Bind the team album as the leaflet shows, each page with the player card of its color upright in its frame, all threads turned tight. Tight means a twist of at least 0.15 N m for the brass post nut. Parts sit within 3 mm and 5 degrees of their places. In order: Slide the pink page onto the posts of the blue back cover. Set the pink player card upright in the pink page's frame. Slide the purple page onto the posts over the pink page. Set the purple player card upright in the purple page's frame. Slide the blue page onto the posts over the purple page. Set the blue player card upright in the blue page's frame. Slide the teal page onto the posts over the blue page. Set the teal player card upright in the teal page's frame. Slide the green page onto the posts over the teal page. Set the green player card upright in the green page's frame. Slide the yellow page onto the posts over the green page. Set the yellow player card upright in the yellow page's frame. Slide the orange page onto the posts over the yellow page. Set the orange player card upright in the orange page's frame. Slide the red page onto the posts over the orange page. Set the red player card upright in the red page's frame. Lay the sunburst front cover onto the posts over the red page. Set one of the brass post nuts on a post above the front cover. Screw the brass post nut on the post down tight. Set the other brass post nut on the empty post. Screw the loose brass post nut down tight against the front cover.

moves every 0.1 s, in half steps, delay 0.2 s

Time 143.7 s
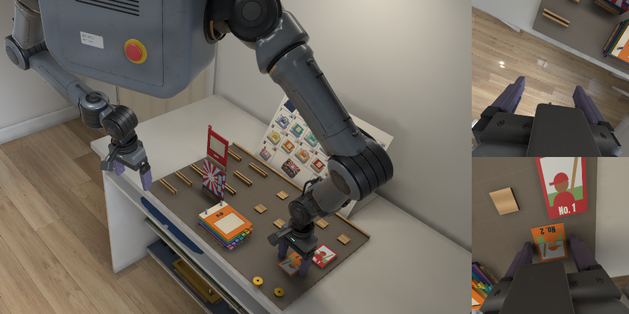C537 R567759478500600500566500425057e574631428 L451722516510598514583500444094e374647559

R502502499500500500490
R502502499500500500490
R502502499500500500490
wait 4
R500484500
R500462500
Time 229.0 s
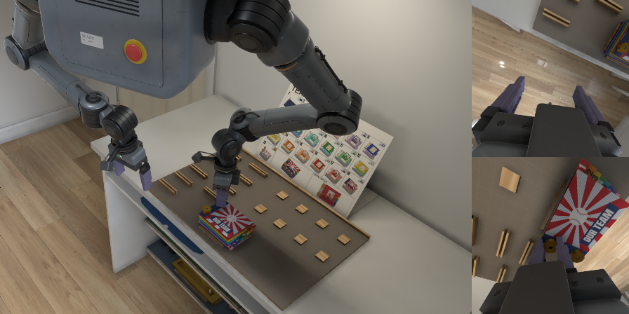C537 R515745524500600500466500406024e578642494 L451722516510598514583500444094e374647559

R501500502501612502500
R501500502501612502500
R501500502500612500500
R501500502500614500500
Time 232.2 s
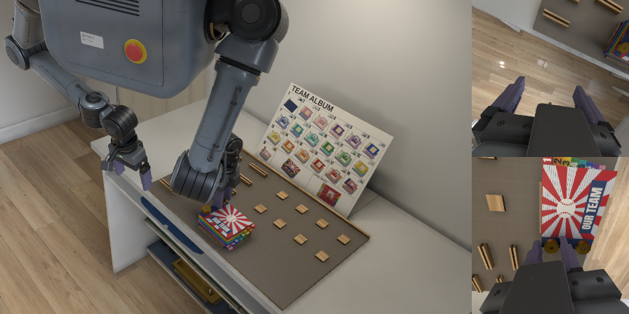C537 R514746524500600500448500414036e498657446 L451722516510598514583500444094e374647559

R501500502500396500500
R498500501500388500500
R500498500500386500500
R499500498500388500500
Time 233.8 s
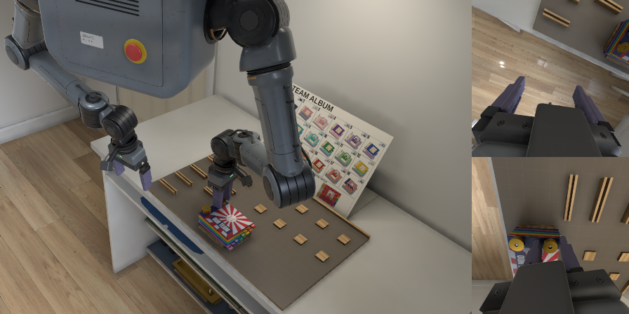C537 R515746524501600501535499594036e550658451 L451722516510598514583500444094e374647559

R500500500500390500500
R500500500500390500500
R500500500498388501500
R500500500498388501500
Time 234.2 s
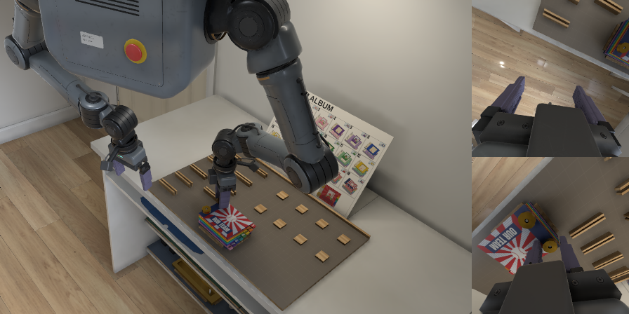C537 R515746524501600501452500588036e563655463 L451722516510598514583500444094e374647559

R500500500500390500500
R500500500500390500500
R498500501498388501500
R500500500500388500500e521482548
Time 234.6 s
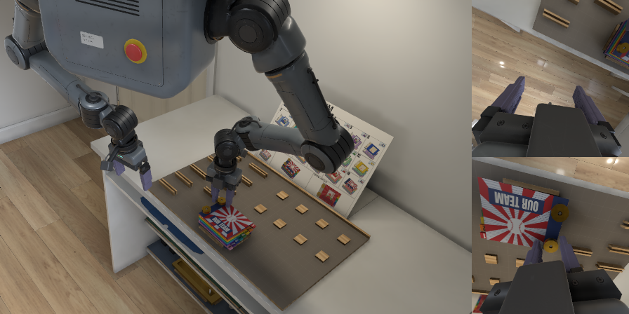C537 R515746524500600501402500521036e571650476 L451722516510598514583500444094e374647559

R500500500500388500500
R499500498500388500500
R499500503500388500500
R500500500498388501500
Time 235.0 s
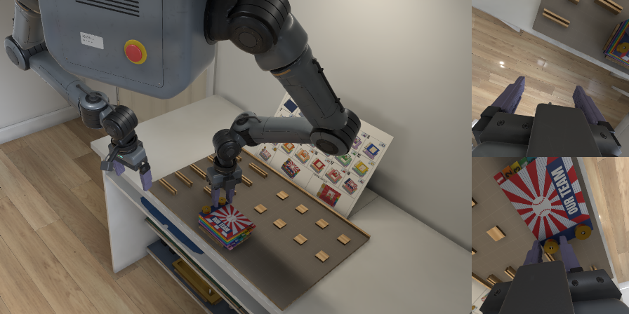C537 R515746524500600501421501439036e576646487 L451722516510598514583500444094e374647559

R500500500498392501464
R500500500500408500500
R500500500500428500500
R498498501500460500500
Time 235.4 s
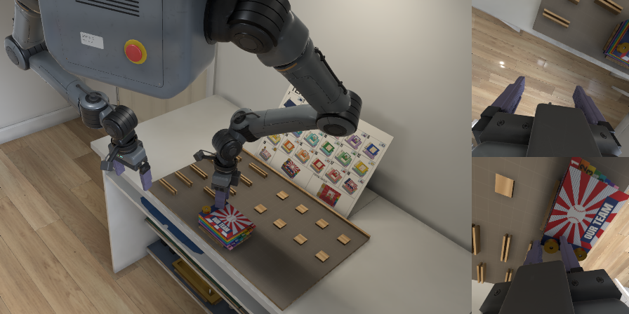C537 R515746524500600500488500401035e578640497 L451722516510598514583500444094e374647559

hold
hold
hold
hold
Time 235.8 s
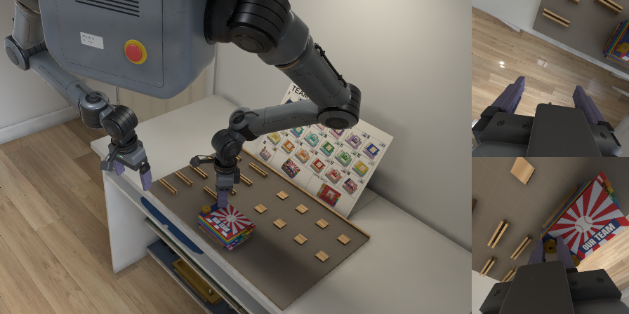C537 R515746524500600500506500400025e578639500 L451722516510598514583500444094e374647559

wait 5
R501496502500528500500
R501496502500560500500e496516467
R501498502500586500500
R501498502500604500500
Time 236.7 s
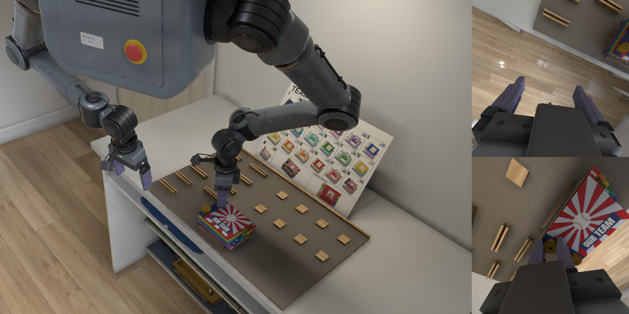C537 R515746524500600500483500401024e578641496 L451722516510598514583500444094e374647559

R501498502500612500500
R501498502500612500500
R501498502502612499500
R501498504502612499500
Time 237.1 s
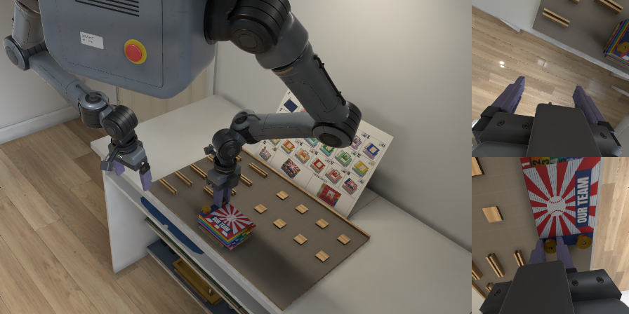C537 R514746524500600500416500445024e576646486 L451722516510598514583500444094e374647559

R501498504500612500500e475524448
R501498504500612500500
R501500504501612497500
R503500503501612497500
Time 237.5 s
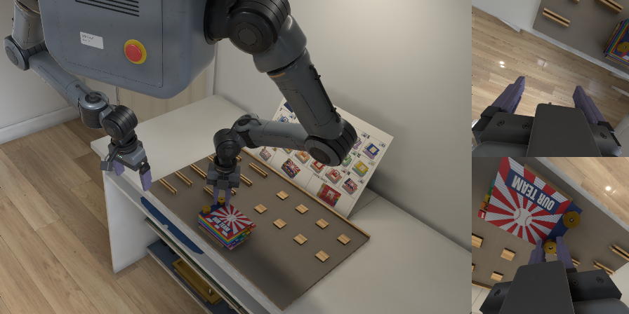C537 R514746524499600500404499528024e570651475 L451722516510598514583500444094e374647559

R503498503500612500500
R503498503502612499500e452520439
R503498503501612497500
R505498502500612500500
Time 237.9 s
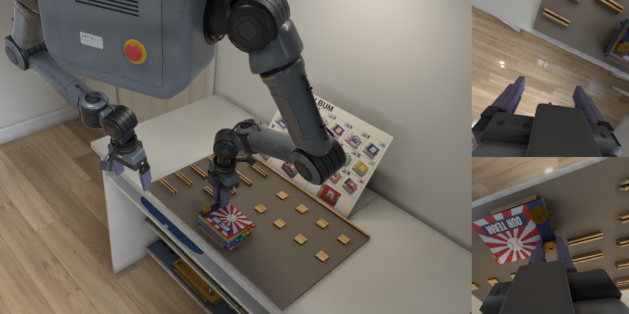C537 R514746524500600500458500591024e561656462 L451722516510598514583500444094e374647559

R505498502500612500500
R504500500502612499500
R504500500502612499500
R504500500500612500500
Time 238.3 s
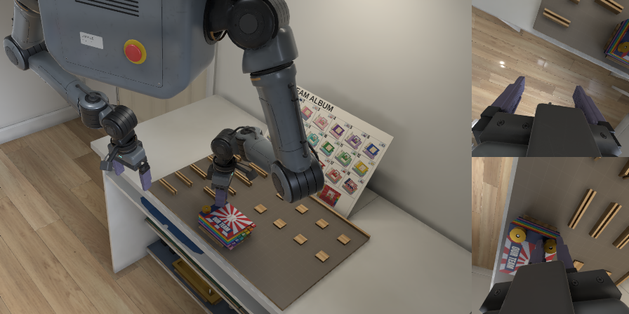C537 R514746524500600501542500591024e549658451 L451722516510598514583500444094e374647559

R504500500500612500500
R503500501500612500500
R503498501500612500500
R503498501500612500500
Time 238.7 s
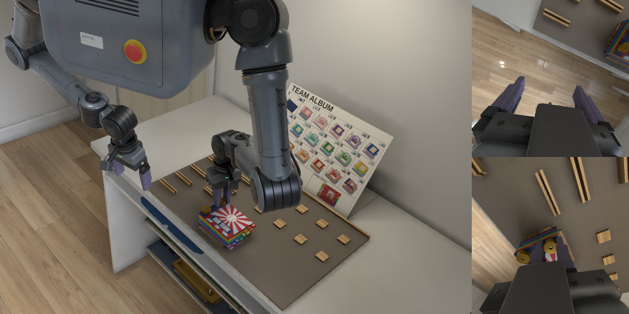C537 R514746524500600500596500528024e537659443 L451722516510598514583500444094e374647559

R501498502500612500500
R500498500500612500500
R500498500502612499500
R500498500502612499500
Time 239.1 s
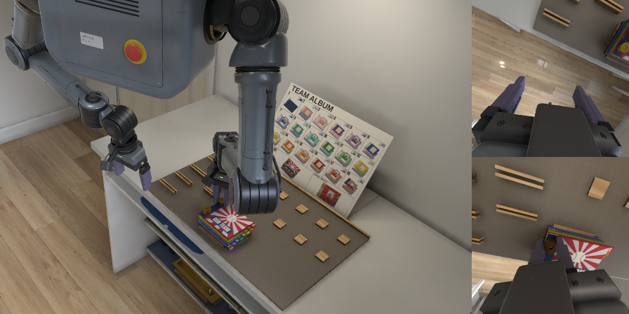C537 R515746524500600500583500444024e525659440 L451722516510598514583500444094e374647559

R501498502500612500500
R501498502500610500512
R499498503502610499500
R499498503502608499500
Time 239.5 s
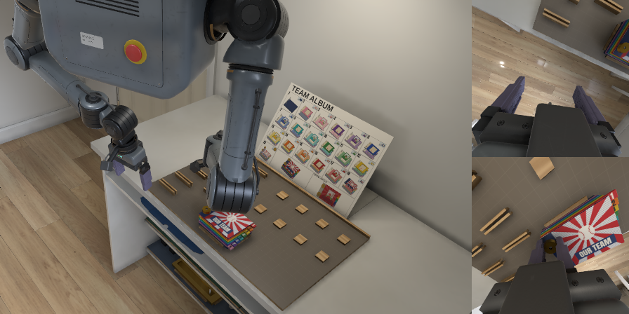C537 R515746524500600500512500401024e513659441 L451722516510598514583500444094e374647559

R498500501500592500500
R499500498500566500500
R500500500500510500500
R501500502500454500500
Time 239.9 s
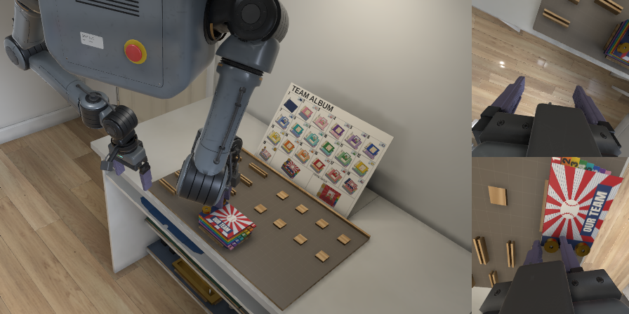C537 R514746524500600500446500416036e498658446 L451722516510598514583500444094e374647559

R503500501500416500500
R502500499500396500500
R500500500500388500500
R500500500500388500500e571500483
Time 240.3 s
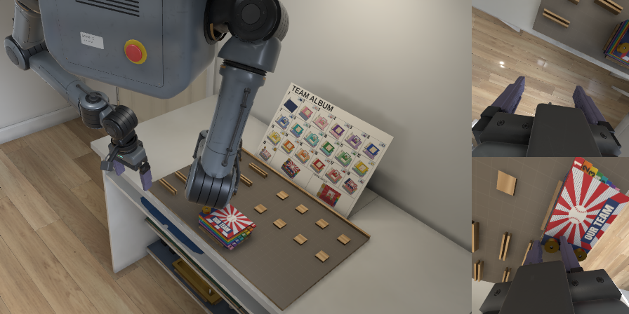C537 R515746524500600500497500400036e509659442 L451722516510598514583500444094e374647559

R498500501500388500500
R500500500500388500500
R498500501501388502500
R498498501499390503500
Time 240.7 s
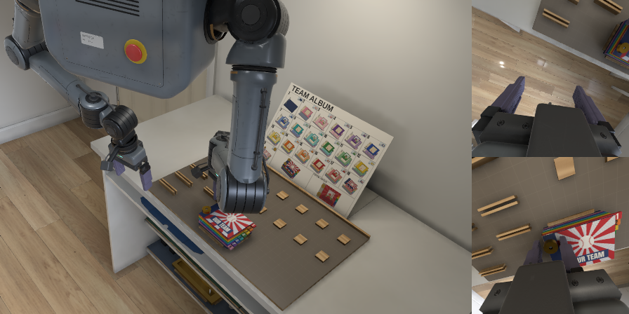C537 R515746524501600500575499434036e524659440 L451722516510598514583500444094e374647559

R501498502498390501500
R501500502500388500500
R500500500500388500500
R499500498500390500500
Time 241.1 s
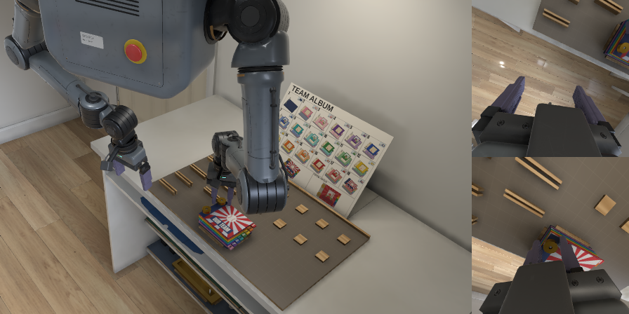C537 R515746524501600500599499513036e535659442 L451722516510598514583500444094e374647559

R500500500498390501500
R500500500498388501500
R498500501498388501500
R500500500498390501500
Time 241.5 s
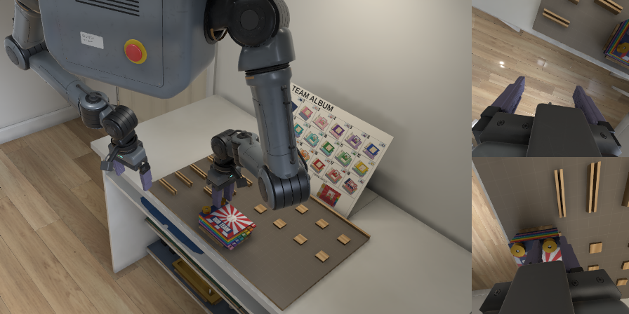C537 R514746524501600500554499584036e547658449 L451722516510598514583500444094e374647559

R498500501500390500500
R500502500500390500500
R502502499498388501500
R500500500498390501500
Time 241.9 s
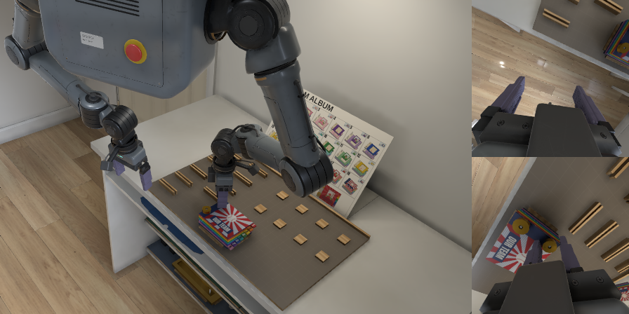C537 R514746524501600501472499596036e560656461 L451722516510598514583500444094e374647559

R498500501498390501500
R500500500498388501500
R500500500500388500500
R500500500500390500500
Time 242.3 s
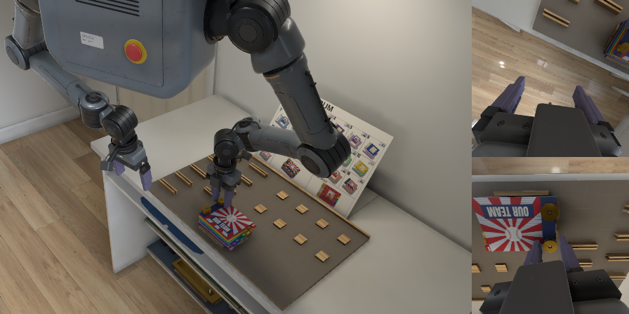C537 R515746524501600500409501541036e570651474 L451722516510598514583500444094e374647559

R498498501500388500500e522480545
R500498500498388501500
R499500498498388501500
R499500503500388500500
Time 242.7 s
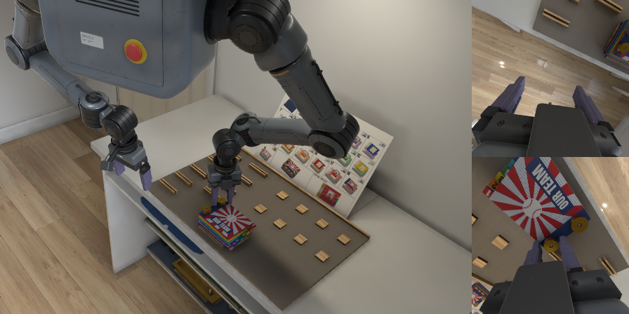C537 R515746524501600500410501457036e575647485 L451722516510598514583500444094e374647559

R498500501500388500500
R500500500500392500464
R500500500498408501500
R500500500498428501500
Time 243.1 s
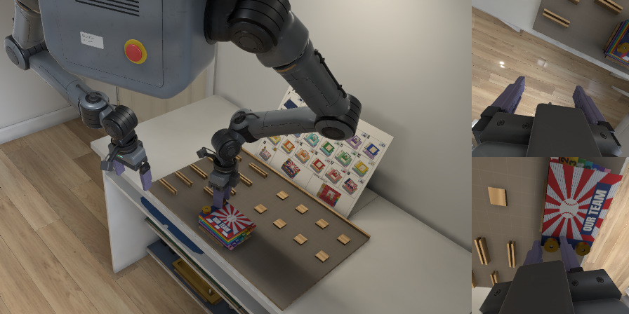C537 R515746524501600501472501404036e578641496 L451722516510598514583500444094e374647559

R500500500500460500500
hold
hold
hold
